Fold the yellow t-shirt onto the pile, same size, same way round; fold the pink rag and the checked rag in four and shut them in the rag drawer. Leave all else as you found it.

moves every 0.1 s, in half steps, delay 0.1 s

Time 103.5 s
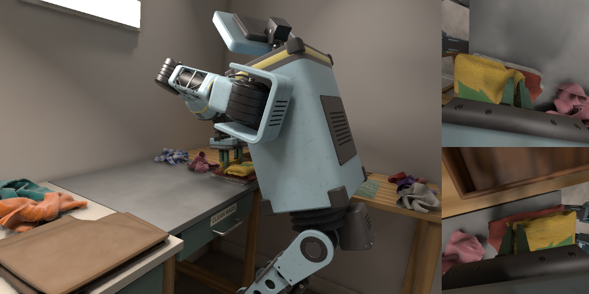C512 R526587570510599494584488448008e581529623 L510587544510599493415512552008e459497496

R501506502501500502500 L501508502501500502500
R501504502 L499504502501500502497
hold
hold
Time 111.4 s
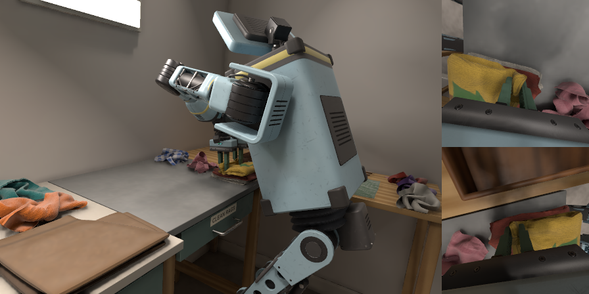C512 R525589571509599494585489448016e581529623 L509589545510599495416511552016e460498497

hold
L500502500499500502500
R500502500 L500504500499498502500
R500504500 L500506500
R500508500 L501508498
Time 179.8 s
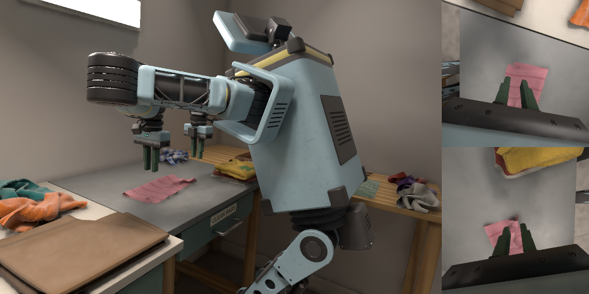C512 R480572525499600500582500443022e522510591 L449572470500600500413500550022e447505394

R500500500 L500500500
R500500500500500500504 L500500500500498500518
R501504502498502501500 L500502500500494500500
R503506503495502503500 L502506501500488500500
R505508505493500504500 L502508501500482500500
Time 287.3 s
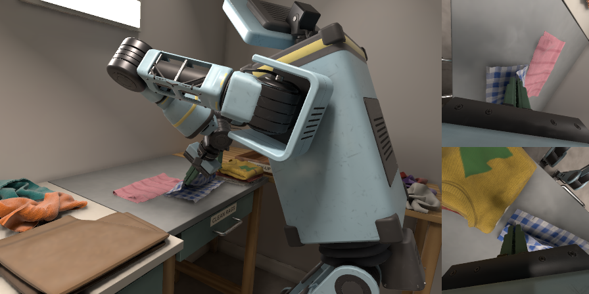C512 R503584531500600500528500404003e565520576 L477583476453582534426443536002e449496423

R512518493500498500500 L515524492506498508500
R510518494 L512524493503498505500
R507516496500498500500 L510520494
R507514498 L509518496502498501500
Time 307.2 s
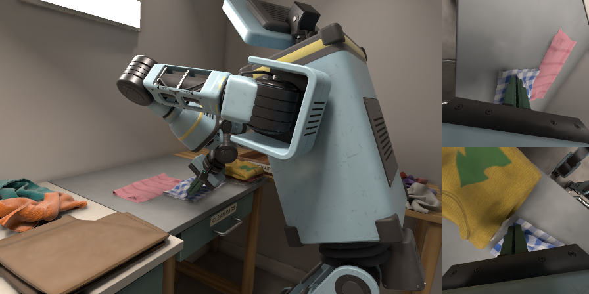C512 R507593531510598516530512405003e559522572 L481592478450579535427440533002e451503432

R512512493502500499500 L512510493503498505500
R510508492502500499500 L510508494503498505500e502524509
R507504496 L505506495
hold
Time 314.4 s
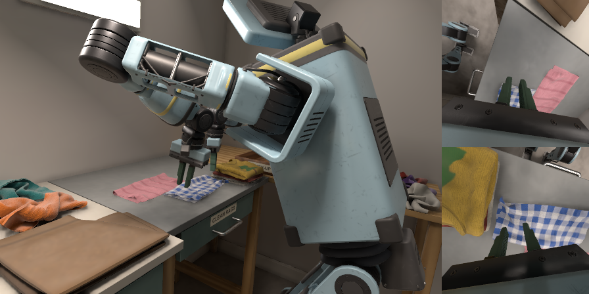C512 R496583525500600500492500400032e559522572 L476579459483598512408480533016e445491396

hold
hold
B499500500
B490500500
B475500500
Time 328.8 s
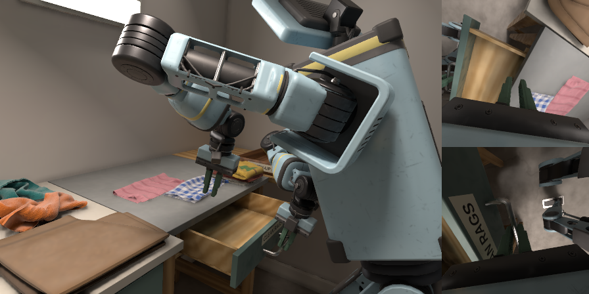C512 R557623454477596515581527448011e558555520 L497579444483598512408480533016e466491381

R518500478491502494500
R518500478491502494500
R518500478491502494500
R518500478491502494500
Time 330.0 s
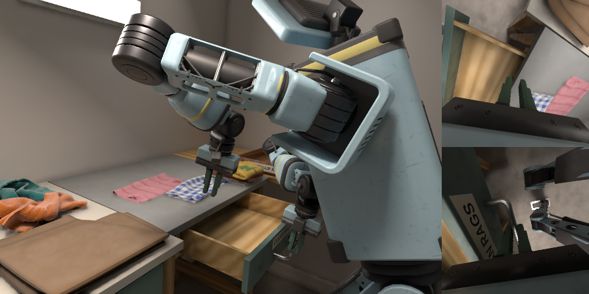C512 R564623449487599509583515446011e560558520 L497579444483598512408480533016e466491381

R518498480491502495500
R518498478491502494500
R515498481
hold
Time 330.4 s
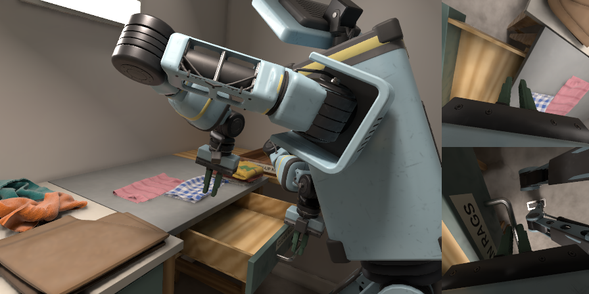C512 R566623448491599506584511446011e561559520 L497579444483598512408480533016e466491381

R508498486
hold
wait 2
R501500498500500500500
hold
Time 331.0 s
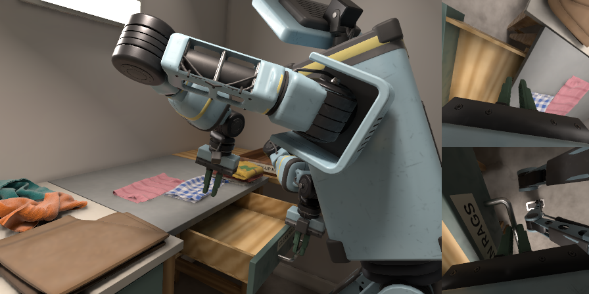C512 R567623447491599506584511447011e561559520 L497579444483598512408480533016e466491381

hold
hold
R500500500500500500500
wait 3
R500500500500500500511
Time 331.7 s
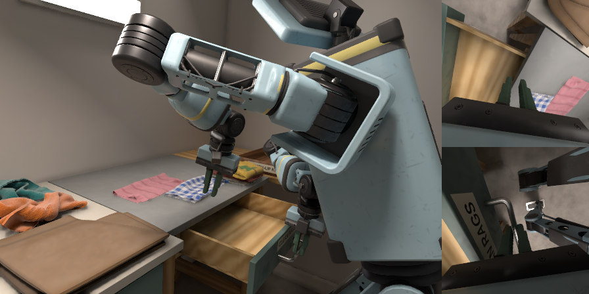C512 R567623447491599506585511448011e561559520 L497579444483598512408480533016e466491381

hold
hold
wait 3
R500498500
R503488495495504497500
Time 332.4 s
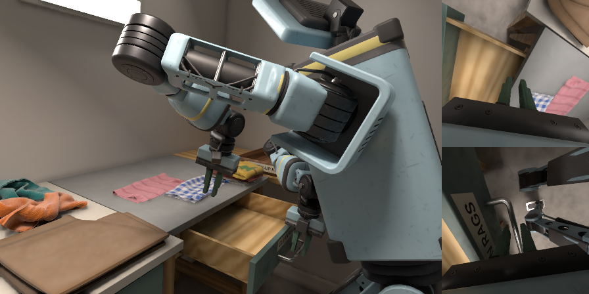C512 R567623447491599506585511448022e561559520 L497579444483598512408480533016e466491381

R505478489491506494500
R505468491491504494500
R501462496492504492500
R500458500490508483500
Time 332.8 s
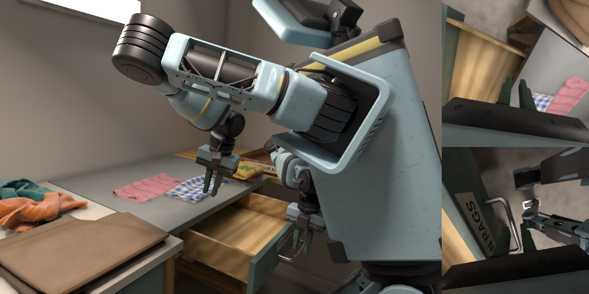C512 R568619446495600502583505445022e561558522 L497579444483598512408480533016e466491381

R499454502486512476500
R495450505484516475500
R489448510486522476500
R479452515489524478500
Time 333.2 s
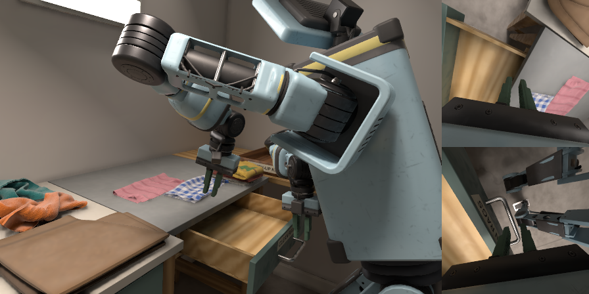C512 R567609446510599492578487438022e563555528 L497579444483598512408480533016e466491381

R471458523494524482500
R465464530500524492500
R460468535506524500500e502468525
R454474539508524500500e500466525
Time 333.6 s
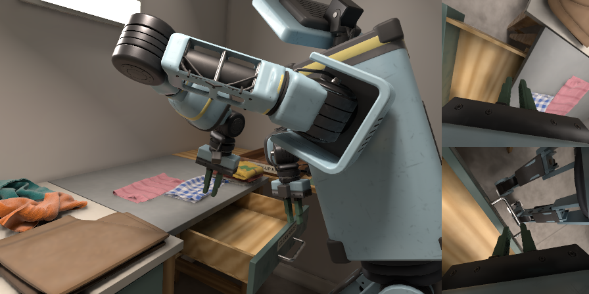C512 R562599451519597484563475426022e566550535 L497579444483598512408480533016e466491381

R454478541508522500500
R456478542510524503500
R456478540509524505500
R459482539509526506500
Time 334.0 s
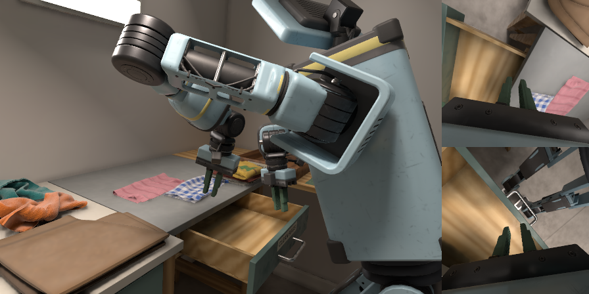C512 R552594459516598487549481415022e566544540 L497579444483598512408480533016e466491381

R461484537509526506500
R466486534509524506500
R466488532507524506500
R469490531507522504500
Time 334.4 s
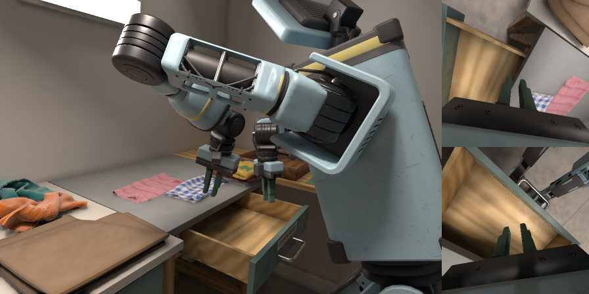C512 R544590467509599491533488406022e568540544 L497579444483598512408480533016e466491381

R473492530507518504500
R477492525505514503500
R480494520505512503500
R489498510503508503500
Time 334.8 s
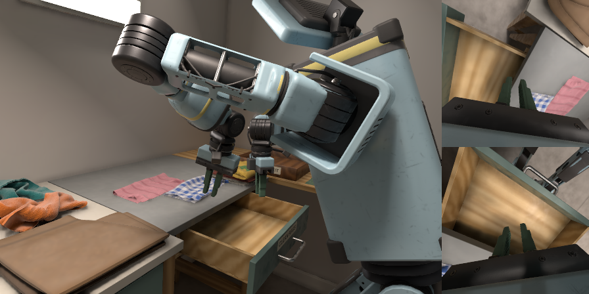C512 R538588474505600494519493402022e569537546 L497579444483598512408480533016e466491381

hold
hold
hold
hold
B504500500
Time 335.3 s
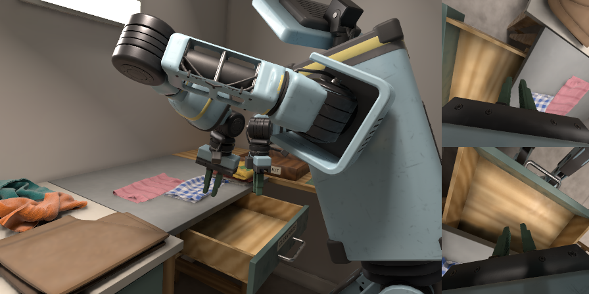C512 R536588475504600496516495401022e569537546 L497579444483598512408480533016e466491381

B516500500
B530500500
B537500500
B532500500
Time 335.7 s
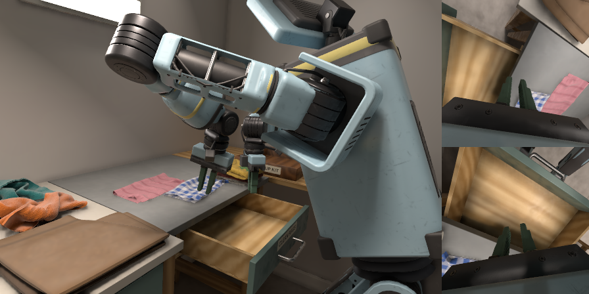C512 R530587479503600496516495401022e564537550 L491579448483598512408480533016e461491385

B518500500
hold
hold
hold
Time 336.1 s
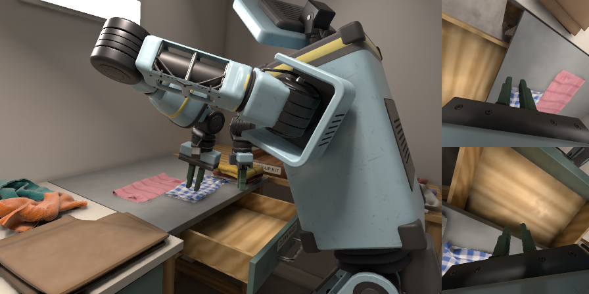C512 R524588484504600495516495401022e557537555 L485579453483598512408480533016e453491390

hold
hold
hold
hold
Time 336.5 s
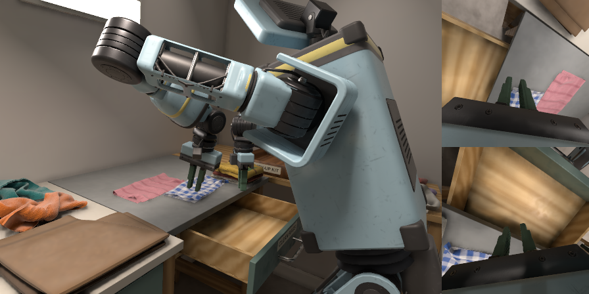C512 R524588483504600496516495401022e557537555 L485579453483598512408480533016e454491390

R498498501500502500518 L493498504498506499524
R494498507501504502500 L485496510499512498500
R494496509501506502500 L481496516497514497500
R494496509501506502500 L481496518497516497500
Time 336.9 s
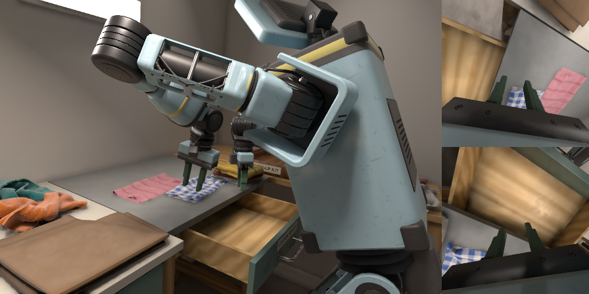C512 R523587484503600496514496401040e557537555 L483578454485598512410481539040e454491389

R493496511501506502500 L478496519497518497500
R491496510501506502500 L476496519495520497500
R489494510501508502500 L475496522495524497500
R489494511503508503500 L475496524495524495500
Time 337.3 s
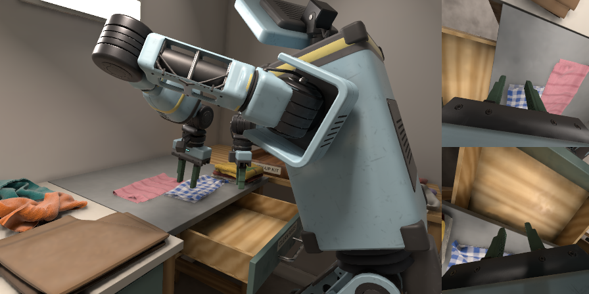C512 R521586486501600497509497400040e558536556 L478578458489599510416485552040e454490390

R489496511503508503500 L475496524495526495500
R489496511503508503500 L474496526495528497500e502496517
R488496513501510502500 L476498529493528496500
R486496513501510504500 L475498531493528494500
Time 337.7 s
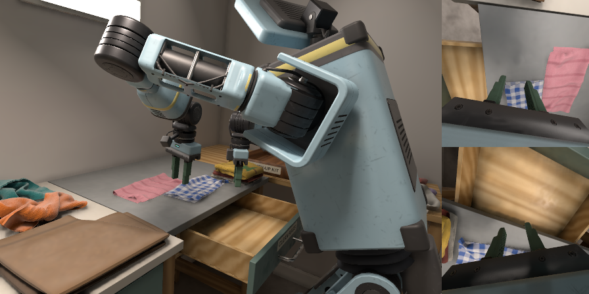C512 R519585489498600499503499400040e558535557 L473577463495600508427491568040e454490392

R486498513503510505500 L477500531493530494500
R486496513503510503500 L477500531493532496500
R486496515503510503500 L479498532493534494500
R484498514503510505500 L479500532493534494500
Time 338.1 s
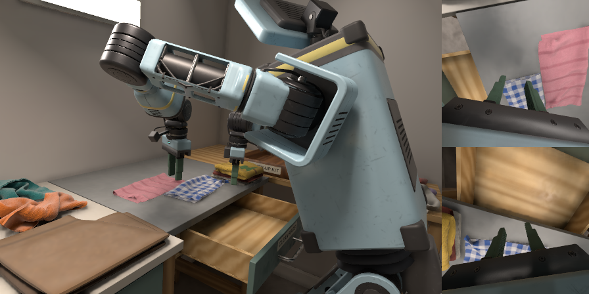C512 R516584491496600501495501400040e559534557 L467576470500600503445498583040e454492398

R484498514503512505500 L481500532493534494500
R484498512503512505500 L483500533495534495500e505508536
R482500514503512505500 L484502535497534495500
R482500514503512505500 L487504540499536498500
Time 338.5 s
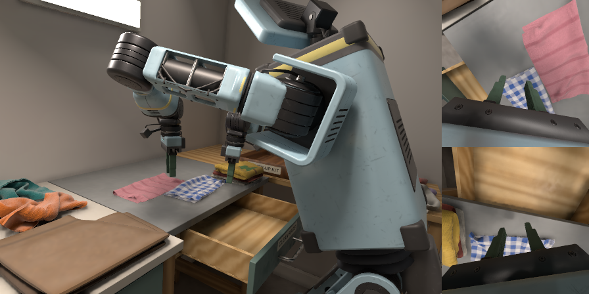C512 R512584494492600504487502401040e559534558 L463576477505600498467504594040e454495406

R482500512503512503500 L492506544501536498500
R482500512501512502500 L495506548503536497500
R482502512499512504500 L499510549501536496500
R482504512499514504500 L503512551501536496500
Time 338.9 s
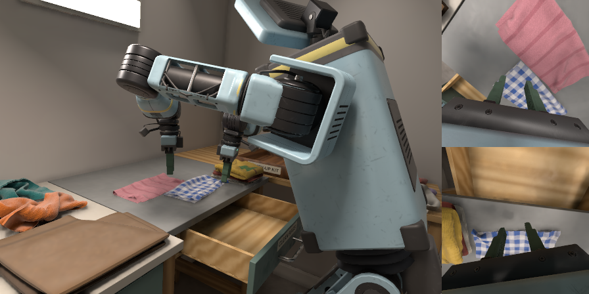C512 R508584497490599506478503403040e559533557 L462578487507600497494504600040e456499414

R480504511501514504500 L507512550503536497500e516516548
R480504511501512504500 L510512546503534497500
R483504510499512504500 L514512541501532498500
R483504510499512502500e498496499 L517512536501528498500
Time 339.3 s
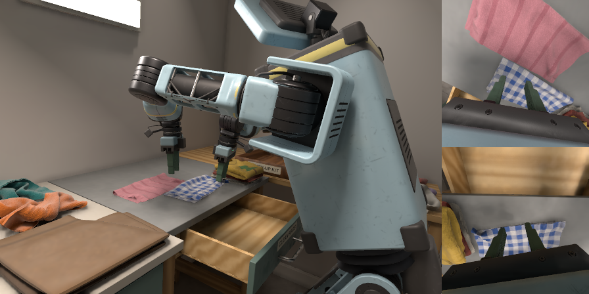C512 R504585499488599507468502405040e559534557 L463580497509599495520503598040e459503425

R483504510501512502500 L518514532502522499500
R483504508501512502500 L519514528502516499500
R486506507499510502500 L522514527501512498500
R488506507499508502500 L520514526501510498500
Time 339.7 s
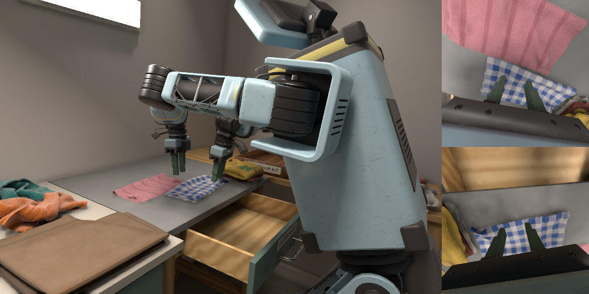C512 R501586501487599508460502409040e558534557 L468583504510599495535502594040e463507432

R488508507499506502500 L520514526501510498500
R488510505499506502500 L520516524501510498500
R491508504499506502500 L520514520502508501500
R491508504499504502500 L520514518502508501500e515504521
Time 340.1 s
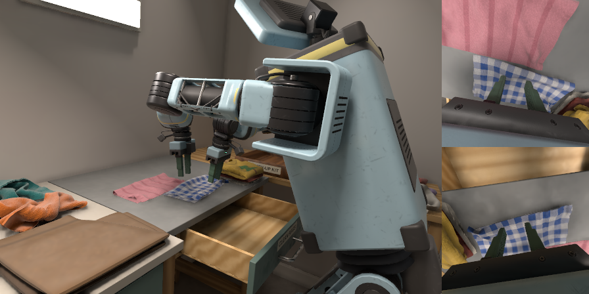C512 R498587503486599508455501411040e558535556 L472586510510599494542501591040e466511438

R491508504499504502500 L518512517501508498500
R493510504499504502500 L518510517501506498500
R495510505500504500500 L515512512500506500500
R495506503 L512508509500506500500
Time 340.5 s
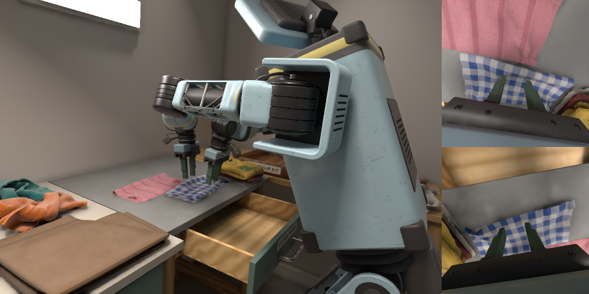C512 R496589504485599508452500412040e558536556 L476589513511599494547500588040e470512442

R496502501500502500500 L507506506
L503502503
hold
hold
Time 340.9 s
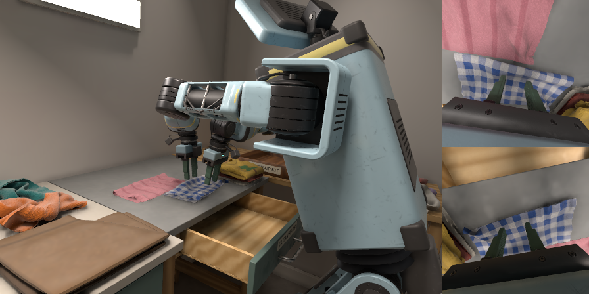C512 R496590504485599508451500413040e558537556 L477590514511599494549500587040e471514444

R498512501501500502500 L498510499
R495522503 L496520501
R493528504 L496526501502500501500
R493526504 L495524503
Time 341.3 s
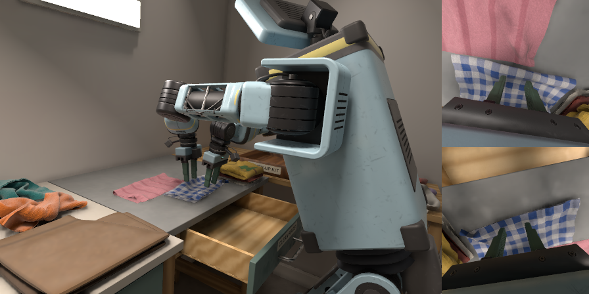C512 R495593504484598509451500413040e558538555 L477593515511599494549500587040e471515444

R496516501 L496516501
hold
hold
hold
L500500500
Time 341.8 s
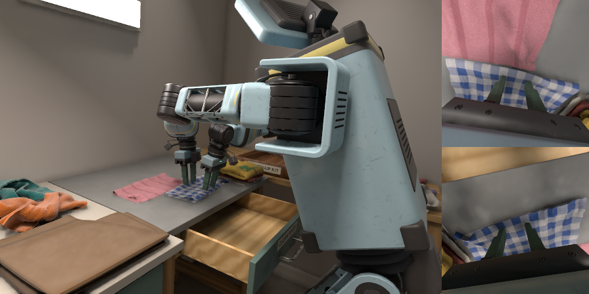C512 R494596505484598509451500413040e558539555 L476595515510599495549500587040e471517444

R500504500 L500502500
R500506500 L500506500
R500506500 L502506501
R499506502 L502506499
R499506502 L501506498
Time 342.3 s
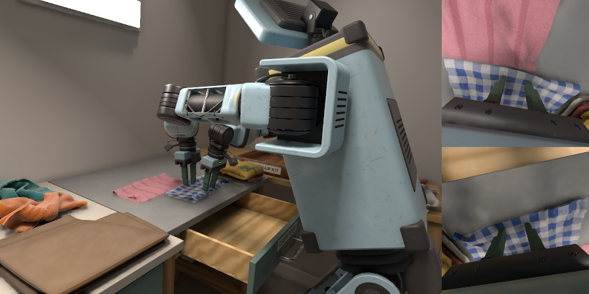C512 R494597505484598509451500413040e558540554 L476596515510599495549500587040e472518444

R500506500 L501508498
R498508499 L500506500
L502506501
L500506500
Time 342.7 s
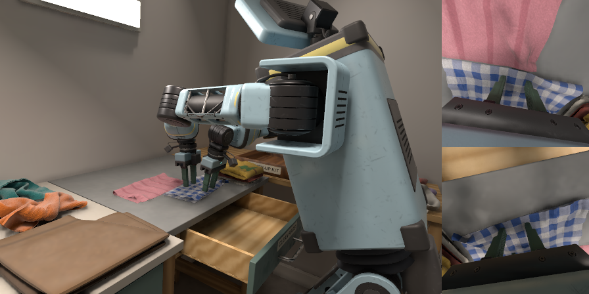C512 R494597505484598509451500413040e558540554 L476597514510599495549500587040e472519444

R500506500 L500508500
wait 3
R500506500500498500494 L500506500501500498494
hold
R500506500498500499494 L500506500500500500494
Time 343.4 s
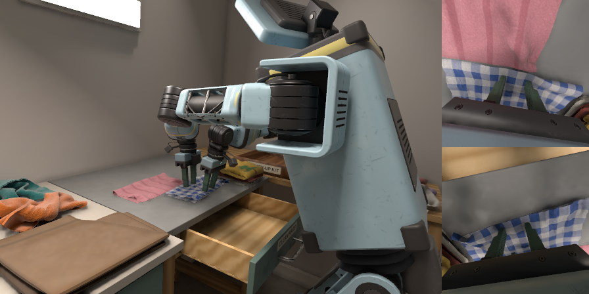C512 R494597505484598509452500413036e558540554 L476598515510599495549500587036e472519444

hold
R502506501500500500494 L500506500500500500494
hold
R500506500500500500494 L500506500499500498494
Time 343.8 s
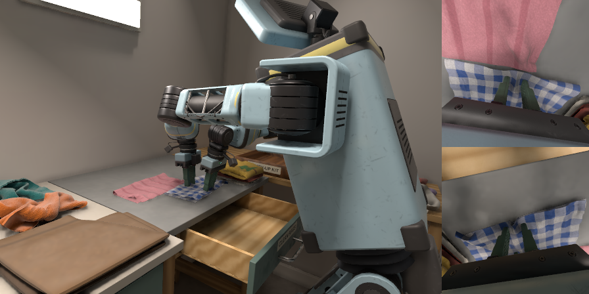C512 R494597505484598509452500413025e558540554 L476598515510599495549500587025e472519444

hold
R500508500498500499494 L500506500500500500494
hold
R500506500500500500496 L501506498500500500496
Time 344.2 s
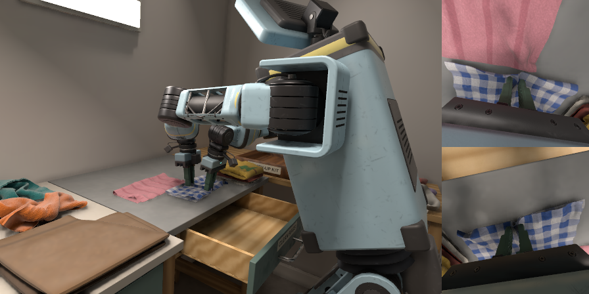C512 R494597505484598509452500413014e558540554 L476598515510599495549500587013e472519445

hold
R500506500500500500497 L500506500501500498497
hold
R501508498498500499497 L500506500500500500497
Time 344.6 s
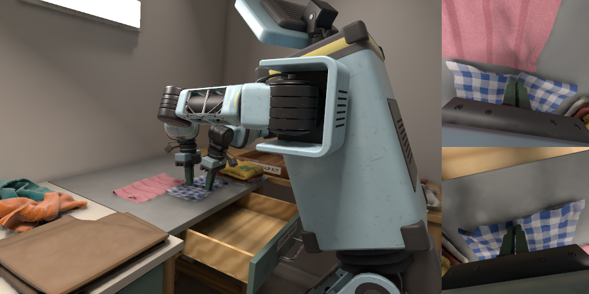C512 R494597505484598509451500413004e558540554 L476598515510599495549499587003e472519444

hold
hold
R502506499501500498500 L500506500498500499504
hold
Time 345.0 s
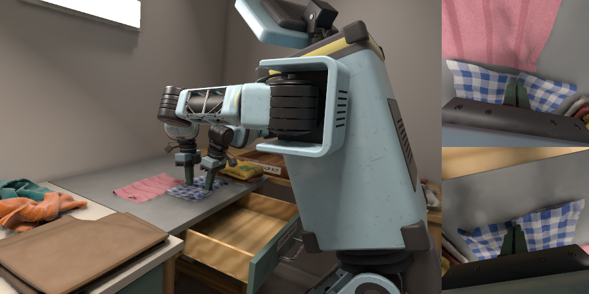C512 R493597505483598508451499413003e558540554 L476598515510599495549499587002e472519444

R502508501501500498504
hold
hold
hold
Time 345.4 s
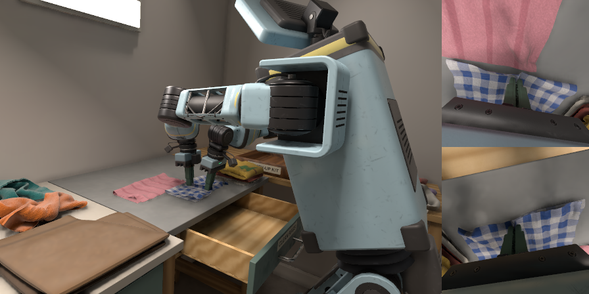C512 R493597505484598509451500413003e558540554 L476598515510599494549500587002e472519445

hold
hold
R502506499
hold
R502508499
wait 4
R502504499 L498502499
R502498499 L498496499
R502492499 L498490499
R502486501 L500484500
R502482501 L500482500
